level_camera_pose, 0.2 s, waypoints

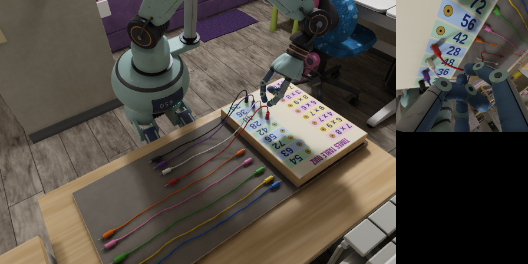R 180 639 734, -46 84 -30, -72 -55 -44, 19, tips 0 28 101, 11 6 146, -10 6 147. Base. Camera 780, -5 72 69, 100 7 0
R545660433454584470428445456019t500500500i500500500m500500500 B500500500

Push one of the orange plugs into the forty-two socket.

R540659427472594482420467450018t500500501
